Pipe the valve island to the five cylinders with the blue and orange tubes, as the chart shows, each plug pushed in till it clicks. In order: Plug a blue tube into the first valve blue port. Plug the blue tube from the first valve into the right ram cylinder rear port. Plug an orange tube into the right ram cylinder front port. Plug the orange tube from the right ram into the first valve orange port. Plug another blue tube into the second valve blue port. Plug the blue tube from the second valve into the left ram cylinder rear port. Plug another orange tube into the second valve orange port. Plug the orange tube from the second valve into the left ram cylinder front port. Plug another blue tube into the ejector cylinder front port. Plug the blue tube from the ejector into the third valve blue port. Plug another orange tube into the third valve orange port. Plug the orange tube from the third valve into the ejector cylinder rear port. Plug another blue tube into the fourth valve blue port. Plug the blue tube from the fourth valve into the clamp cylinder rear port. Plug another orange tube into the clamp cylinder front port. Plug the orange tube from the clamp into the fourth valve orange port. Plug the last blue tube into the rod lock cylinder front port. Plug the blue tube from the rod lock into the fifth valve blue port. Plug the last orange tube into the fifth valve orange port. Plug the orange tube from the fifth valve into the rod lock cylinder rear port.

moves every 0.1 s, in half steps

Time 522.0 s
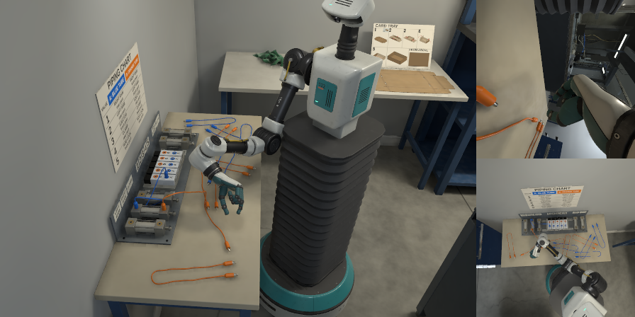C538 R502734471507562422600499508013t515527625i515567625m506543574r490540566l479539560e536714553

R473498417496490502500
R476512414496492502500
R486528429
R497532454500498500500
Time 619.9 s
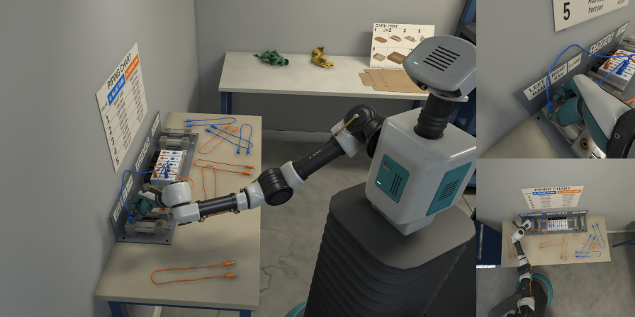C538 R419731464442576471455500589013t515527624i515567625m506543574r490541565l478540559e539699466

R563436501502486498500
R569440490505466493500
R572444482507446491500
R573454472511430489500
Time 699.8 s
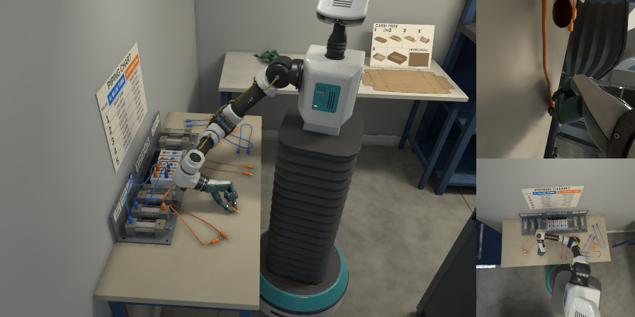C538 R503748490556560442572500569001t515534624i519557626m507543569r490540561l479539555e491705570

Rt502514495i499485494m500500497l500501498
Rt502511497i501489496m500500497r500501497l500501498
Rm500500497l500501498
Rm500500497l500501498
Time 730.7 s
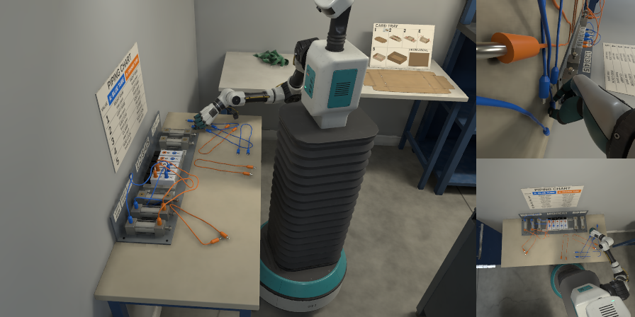C538 R454749631422560515481500402004t515534624i516560626m507543574r490540566l479539560e573714660

Rt502515495i503482494m500500497r500500497l500500497
Rt501514495l501500497
Ri502485495m500500497r500500497
Rt502516494i503483493m500500497r500500497l501501498
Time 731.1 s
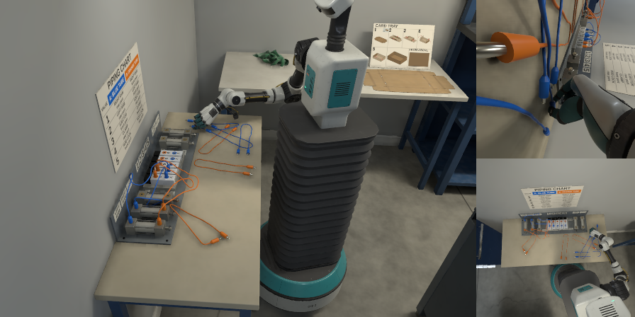C538 R454749631422560515481500402001t515535624i516558625m507544571r490540562l479539557e573714660

Rt501512496i502487495m500500497l500500498
Rt501511497i502488496m500500497r500500497l500500498
Rt501510497i502489496m500500497l500500498
Rm500500497r500501497l500501498
Ri502490497m500500497l500501498
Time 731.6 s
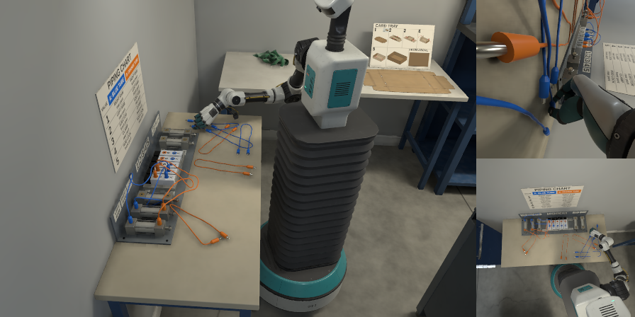C538 R454749631422560515481500402002t515534624i516558625m507544566r490540559l479540553e573714660

R500498496t501510497m500500497r500501498l500501498
Rt501511497r500501498
R500500496t502513496i502488495m500501498l500501499
Rt502514495i502487495r499501499
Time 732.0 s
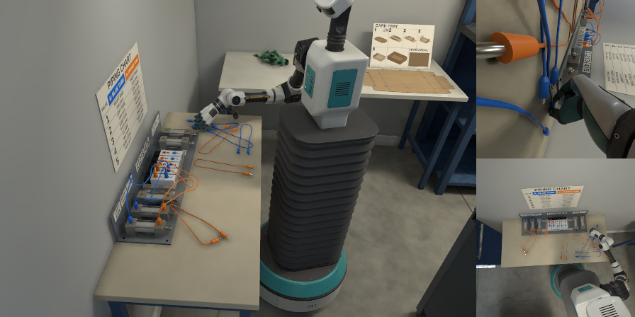C538 R454749631421560515481500402002t515534624i516558625m507544563r490541556l478541551e573714659

Rt502515495i502485495r499502499
Rt502519493i503482493
R500492498t503522492i504479491
R498480496t503520493i504481492
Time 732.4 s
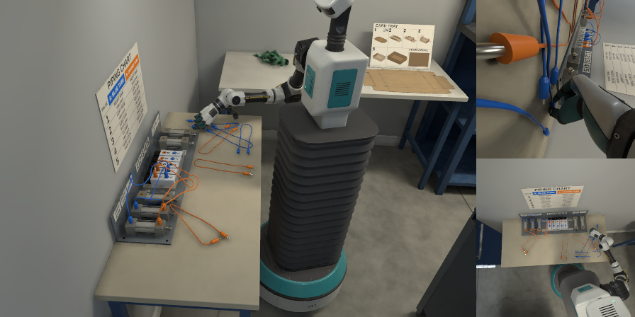C538 R454748631422560515481500402002t515535624i516557625m507545563r490543556l478542551e573714659

R495456494500500498500t502515495i503485494
R495430491500500496500t501508498i500492497
R494420487496502486500t502505499i497494498
R492430485495504472500m500500501r500500501
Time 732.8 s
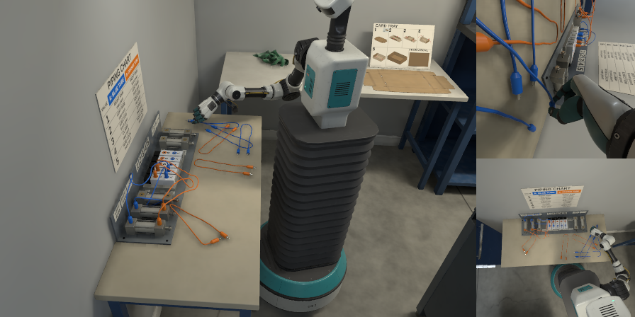C538 R454737630424563515480500402003t515534624i516558625m507545563r490543556l478542551e570711663

R488446485492506465500t502506498i501495498
R489458487492510461500i501494498l501500501
R489464487490512461500t501505498i501495498m499500502r500499501
R491468487490512461500t501508498i501493498
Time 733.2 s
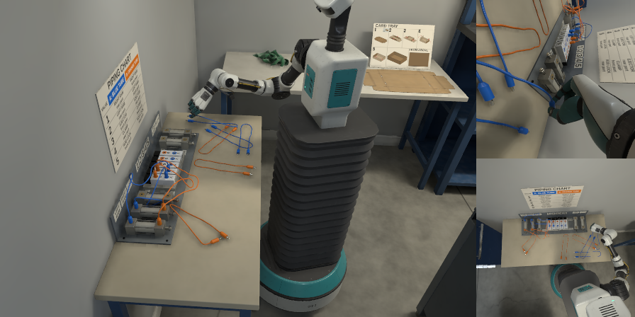C538 R452729627444581515474500403003t516534624i516558625m507545564r490543557l479542552e557709661

R491470487490512461500t501510497i501491497m500500501
R491472487490514461500t501512496i501488496m500500499r500501499
R490474485488516463500i502488496l500500499
R490476485486516463500m500500498
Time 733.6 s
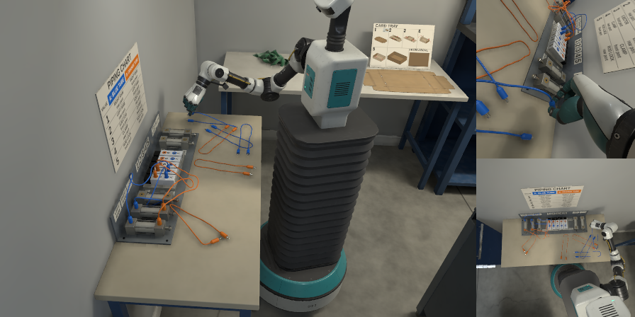C538 R451725625468594512465500406002t516534624i516558625m506545564r490543557l479542552e544708654

R490478485486516463500t501511497
R492480487484514466500
R492480485484516466500
R492480485482516466500
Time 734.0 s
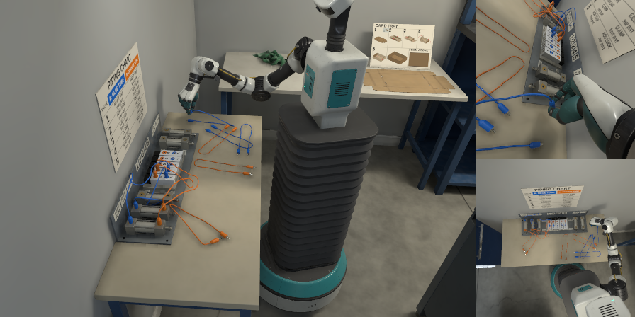C538 R450722622493600503456500410002t516534624i516558625m506545563r490543556l478542551e534704649

R492482483482516466500t501510497i501490497r500500499
R492484483482516468500
R494488483480516468500i501491497
R494490481479516470500t501509497
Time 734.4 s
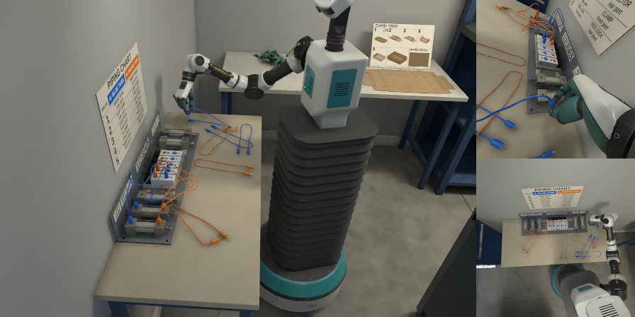C538 R449719618516598490446500416002t515534624i516558625m506545563r490543556l478542551e526700645

R494492479479518470500t501508497i501492497
R493494477479518470500t501508498
R495500474477518470500
R495508472477518472500t502511497i502490497
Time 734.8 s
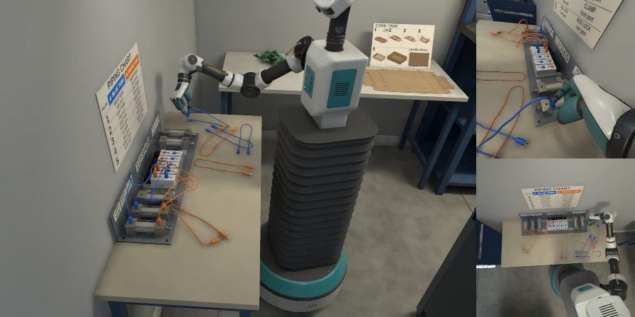C538 R448719613534590472436500423003t515533624i516558625m506545563r490543556l478542551e522697642

R497524472479518476500
R497538474484514484500
R500542480489510491500t502510497i501491497
R500534486t502509497i501492497
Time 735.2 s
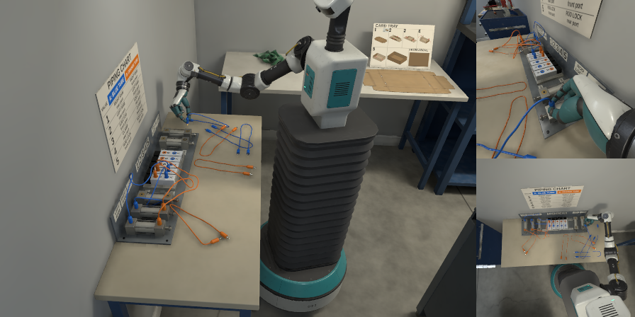C538 R447725608542581458429500430003t515534624i516558625m506545563r490543556l478542551e522698640

R501518494
R504508498500500500500i501493498
Ri501492497
Rt502510497i501490497
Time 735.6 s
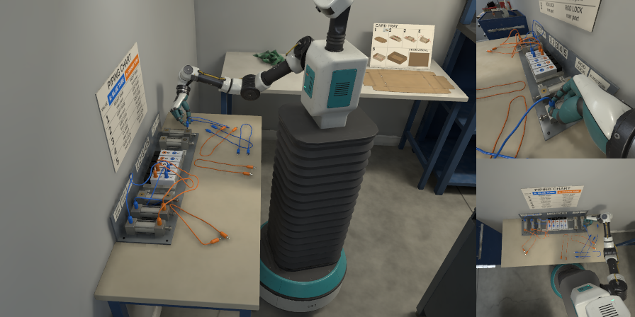C538 R447728607542580457429500430003t516534624i516558625m506545563r490543556l478542551e522698639

hold
Rt502511497
Rt502510497
R504494498
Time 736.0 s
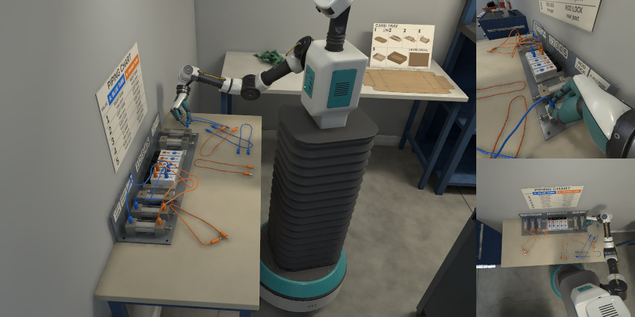C538 R447728607542580457429500430002t516534624i516558626m507545563r490543556l478542551e522698640

Rt501509498i501491497
R504494500t501508498
Ri501492497
Rt501508498
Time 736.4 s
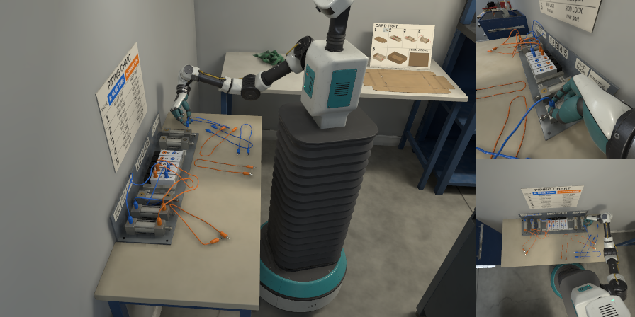C538 R447728607542580457429500430003t515534624i516558625m507545563r490543556l478542551e522699640

Rt501507498i501493498
Rm500500501
Rt501508498
hold
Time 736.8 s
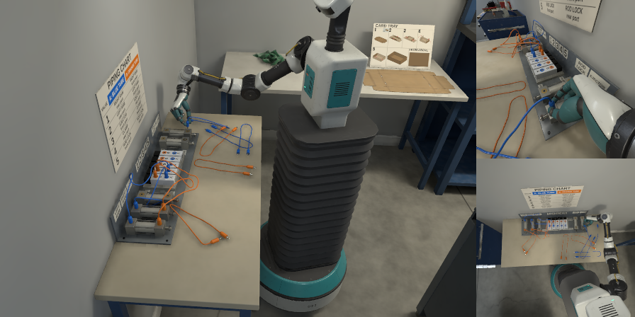C538 R447728608542580457429500430003t515534624i516558626m507545563r490543556l478542551e522699640

hold
Rt502506498i501493498r500500501l500500501
Ri501494498m500500501
hold
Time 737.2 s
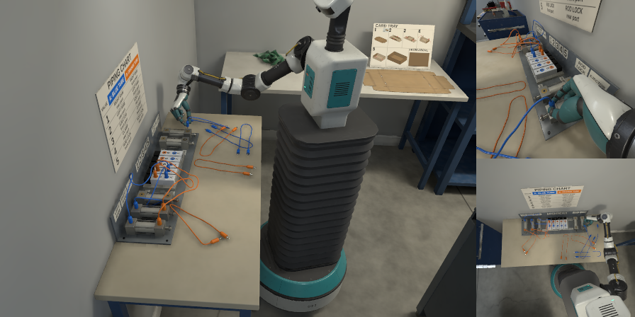C538 R447728608542580457429500430003t516534624i516558626m507545564r490543557l478542552e522698640

Rt501506498m500500501r500500501
Rt501508498i501493498
Rt501509497i501491497r500500499
Rm500500499
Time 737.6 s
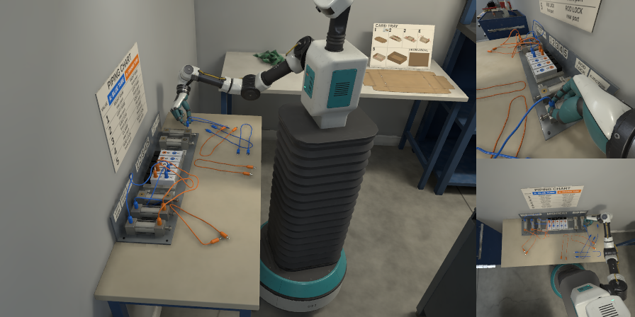C538 R447728608542580457429500430003t516534624i516558625m507545564r490543557l478542552e522698640

Rl500500499
hold
Rt501510497i501490496
Ri502490496
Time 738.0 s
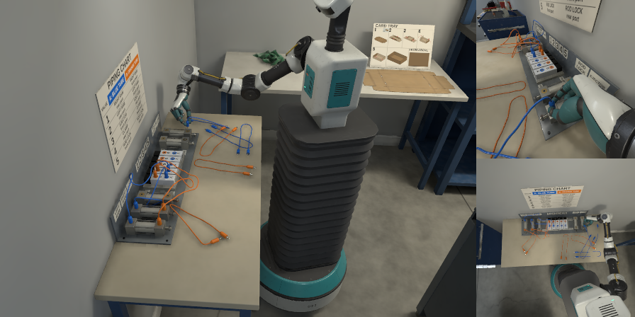C538 R447728608542580457429500430002t515534624i516558625m507545563r490543556l478542551e522698640

Rt502511497i502489497m500501499
Rt502513496i502488496
Ri502487496
Rt502512497i502488496
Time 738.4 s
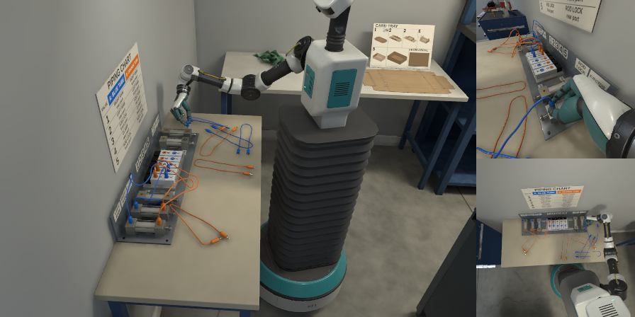C538 R447728608542580457429500430003t515534624i516558625m507545563r490543556l478542551e522698640

Rt501511497i501489496
Rt501510497i501491496
Rt501508497i501492497
Rt501508498
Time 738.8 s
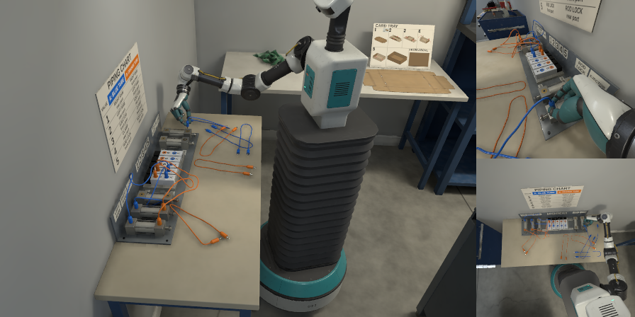C538 R447728608542580457429500430003t515534624i516558625m507546562r490543556l478542551e522698640

Rt502509497
Rt502511497i502489497
hold
hold
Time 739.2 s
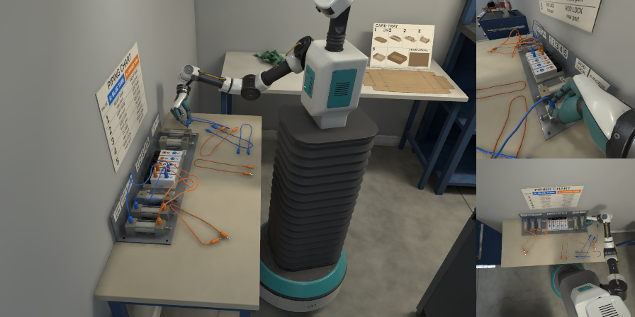C538 R447728608542580457429500430003t515534624i516558626m507545562r490543556l478542551e522698640

Rt501509497i501491496
Rt501508498i501492497
Ri501493498
Ri501492497
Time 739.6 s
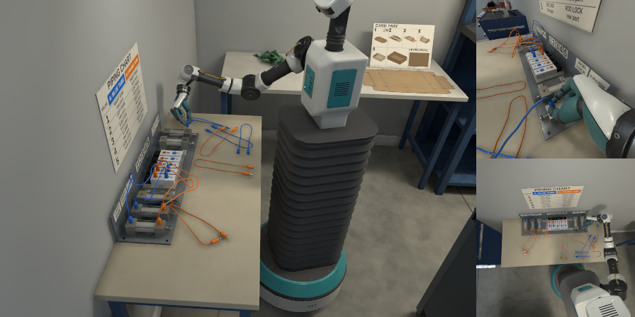C538 R447728608542580457429500430003t515534624i516558625m507545562r490543556l478542551e522698640

Rt502509497i501491497
Ri501492497
hold
Ri501491497
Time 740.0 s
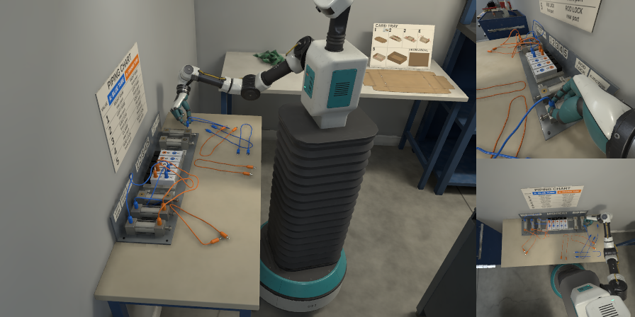C538 R447728608542580457429500430003t516534624i516558625m507545562r490543556l478542551e522698640

Rt501510497i501490497
Rt502511497i502489497
Ri502489496
hold
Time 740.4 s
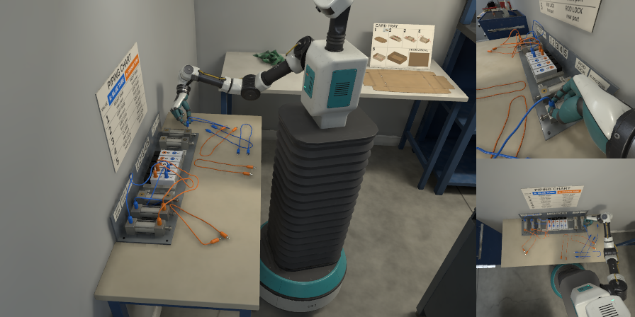C538 R447728608542580457429500430003t516534624i516558625m507545562r490543556l478542551e522698640

Rt501510497i501491497
Rt501510497
hold
Rt501509497
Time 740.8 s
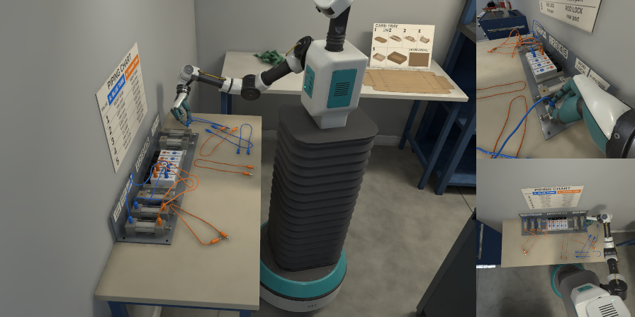C538 R447728608542580457429500430003t515534624i516558625m507545562r490543556l478542551e522698640

Ri501492497
Rt501508498
hold
Rt502510497i502490497
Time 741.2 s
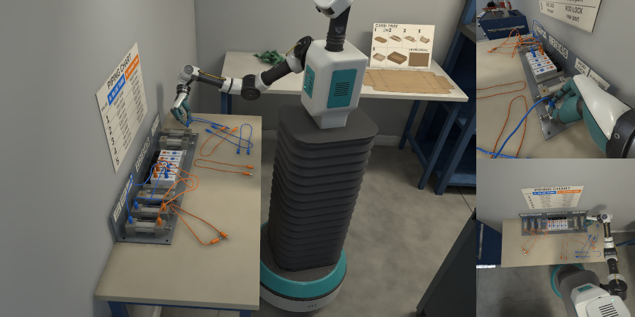C538 R447728608542580457429500430003t515534624i516558625m507545562r490543556l478542551e522698640

Rt502511497
hold
Rt501510497
hold
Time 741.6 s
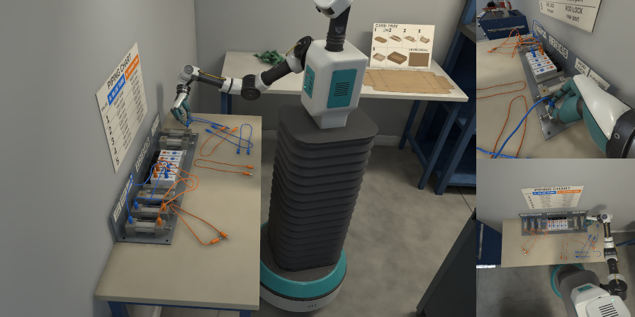C538 R447728608542580457429500430003t515534624i516558625m507545562r490543556l478542551e522698640

Rt502509497i501491497
Rt502508497i501492497
Rt502508498
Rt501508498
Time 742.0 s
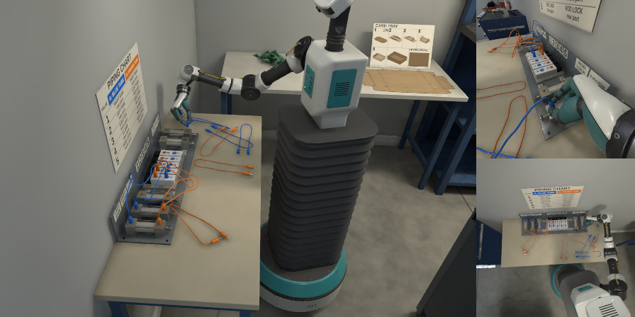C538 R447728608542580457429500430003t516534624i516558625m507545562r490543556l478542551e522698640

Rt501511497i501490497
hold
hold
Rt502510497
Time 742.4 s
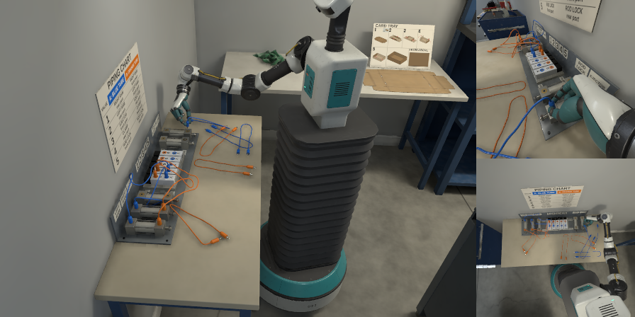C538 R447728608542580457429500430003t515534624i516558625m507545562r490543556l478542551e522698640

hold
R502498498496500496500
R502502496493500495500
R500502496491500495500
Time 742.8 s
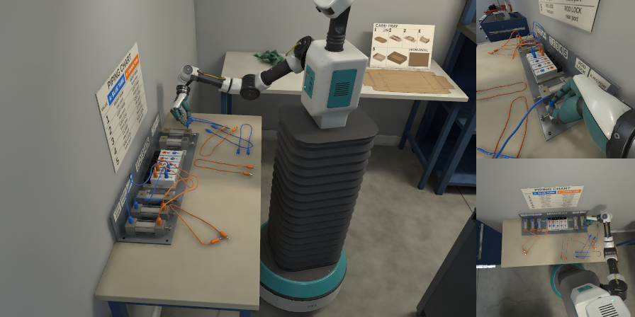C538 R447729607543578455429500430003t516534624i516558625m507545562r490543556l478542551e522698640

R500502496491500495500
R500500498492500497500
R502500498494500497500
hold
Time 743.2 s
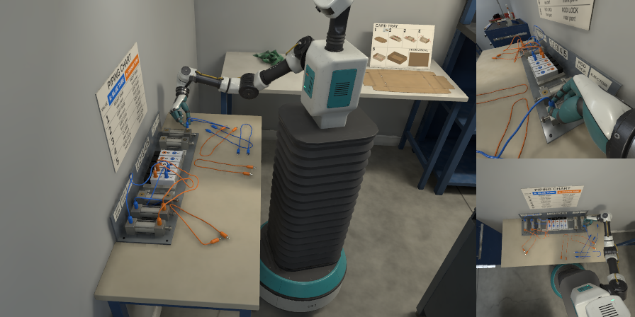C538 R447729607545575451429498430003t516534624i516558625m507545562r490543556l478542551e520696639

hold
hold
hold
hold
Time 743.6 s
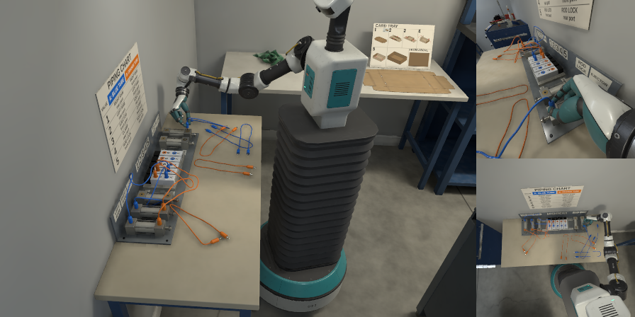C538 R447729607546574451429498430003t516534624i516558625m507545562r490543556l478542551e520696639

hold
R502498500496500496500
R502500500493500495500
R500502500
R502504500
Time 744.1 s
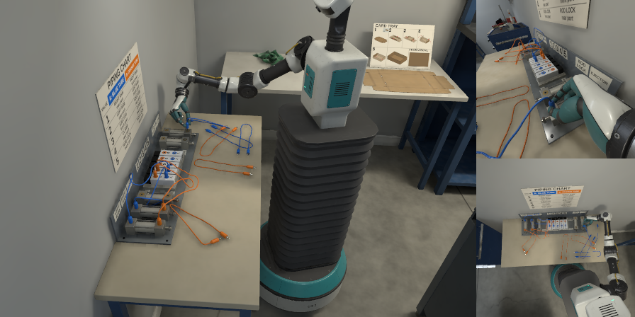C538 R447730607547571449428497430003t516534624i516558625m507545562r490543556l478542551e519695639

R504506498
R504508498
R504508498
R504508500
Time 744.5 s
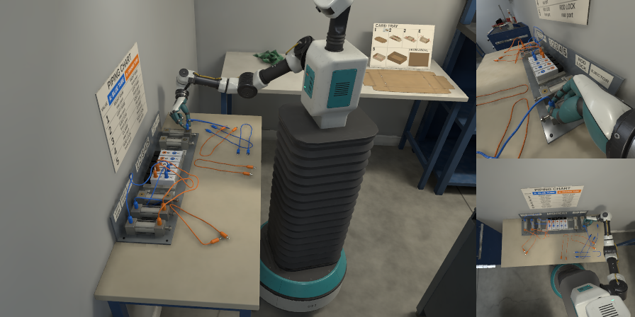C538 R447732607547571449429497430003t516534624i516558625m507545562r490543556l478542551e519695638

R504510500
R502494498t500514496i502486495
hold
Rt499513496
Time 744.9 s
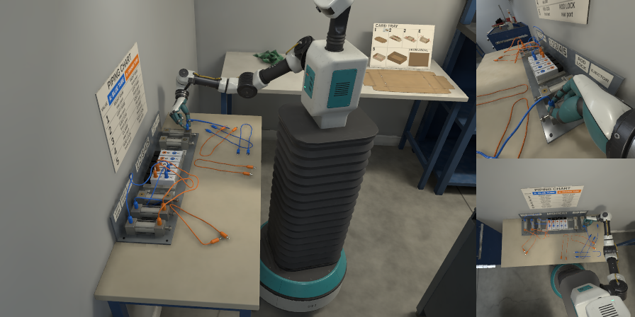C538 R446732607547572449429497430002t516535624i516558625m507545562r490543556l478542551e518695638

hold
hold
hold
Rt499509497i502490497
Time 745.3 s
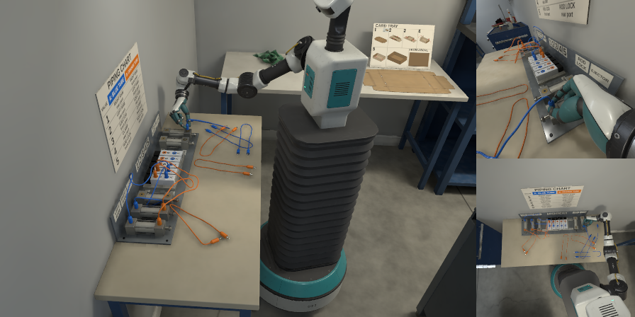C538 R447732607547572449428497430002t516535624i516558625m507545562r490543556l478542551e519695638

R502498500498500500500
Ri502489496
R502500500
hold
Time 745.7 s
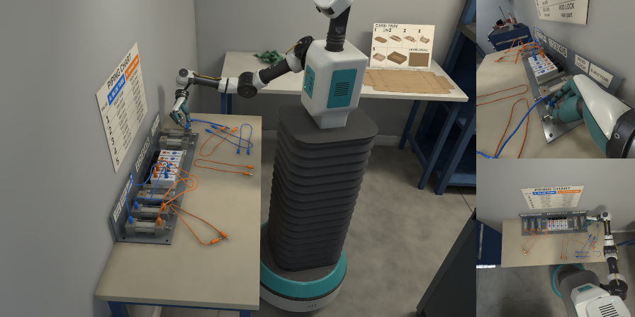C538 R446732607548571448429497430003t516534624i516558625m507545562r490543556l478542551e518695638

R504500498t499511496
R504502498t500514495i502487495
R504504498t500516494i503485494
R504506498t500518494i503482493
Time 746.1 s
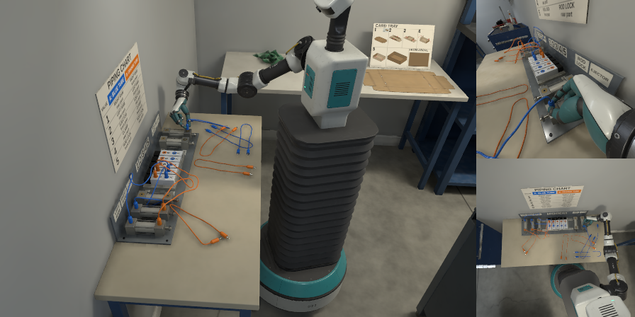C538 R446733607547571448429497430002t516535624i517558625m507545562r490543556l478542551e518695638

R504506498t500520492i503480491
R502496498t500522491i503478490
R502492498
hold
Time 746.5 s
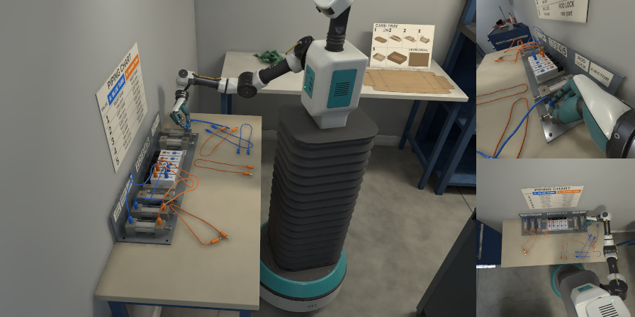C538 R446733607548571448429497430002t516535624i516557625m507545562r490543556l478542551e518695638

hold
hold
hold
R504500498t502526489i505473487
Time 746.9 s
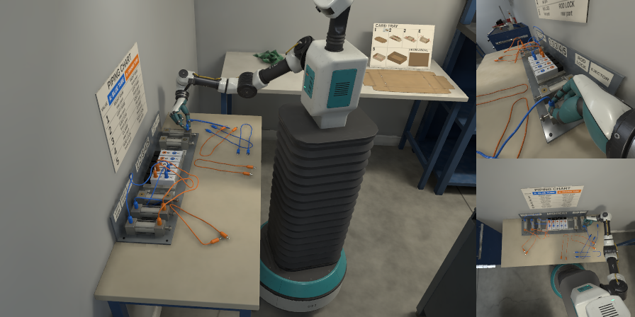C538 R446733607548571448429497430002t515535624i516557625m507545562r490543556l478542551e518695638

R506508499t505537480i508463477
R506514499t504536481i507465479
R508518501t504538480i508463477
R508522501502500500500t504539479i508461475
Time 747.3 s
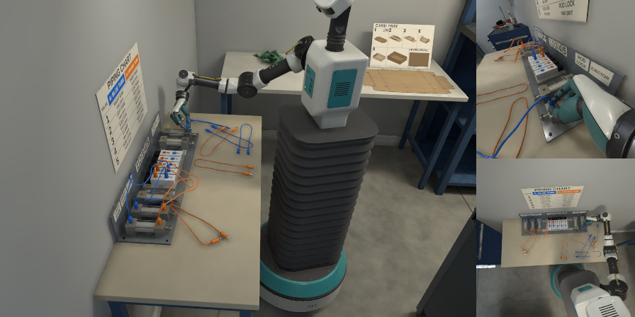C538 R447734607547571448429496430000t516536623i516557625m507545562r490543556l478542551e518694638

R508526501t504539478
R508524501
hold
hold
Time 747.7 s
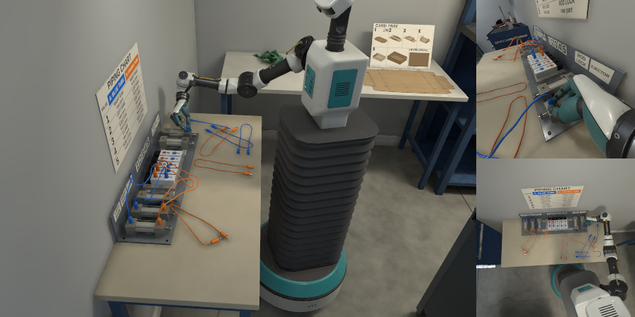C538 R446736608546572448428496430000t519538623i516558625m507545562r490543556l478542551e518694638

hold
Rt505526484i508464477
Rt506526484
Rt501494505i499505501m499498512r500498510l501497509
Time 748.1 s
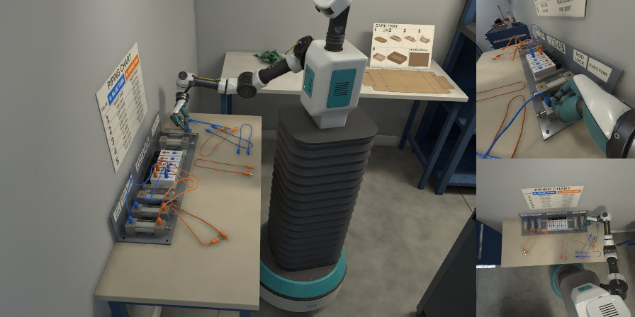C538 R446736608546572448428496431000t514548619i517554624m507545562r490543556l478542551e518695638

hold
R511504493t501495504
R503498492500500500500t502499501i501492498m500500502l500500501
R499496492t502497501i501492498
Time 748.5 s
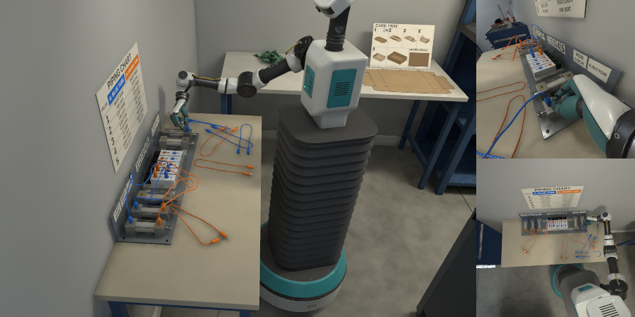C538 R446736609546572448428496431000t513548622i516559625m506543574r490541566l478539560e518694638

Rt502491502i500498499
Rt502486502i499506500
Rt502485502i499508501
Rt501487501
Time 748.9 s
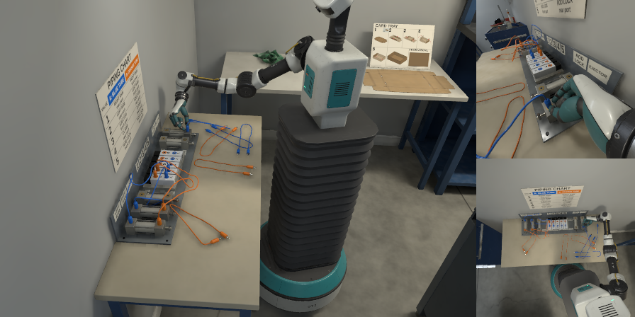C538 R445736608546572448428496431003t515535624i516561625m506543574r490541566l478539559e517694638

Rt500490501
Rt499493501
hold
Rt498496500
hold
Rt497498500
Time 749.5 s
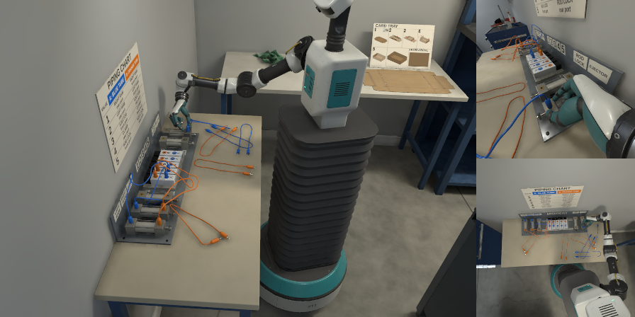C538 R445736608546572448428496431012t516526624i515564626m506543574r490541566l478539559e517694638

hold
Rt497500501
R502496500t497498500i500503500
R497486506t496498500
R490470515
R483440532502500504500t499500500
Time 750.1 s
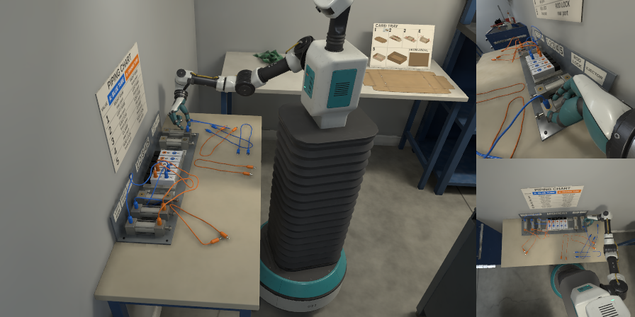C538 R444732610546572448428496431015t513525624i515566626m506543574r490541566l478539559e516692638

R483418546505498508500t501502500
R495416549518490520500t502502500
R510430539532482533500
R524446536541476546500
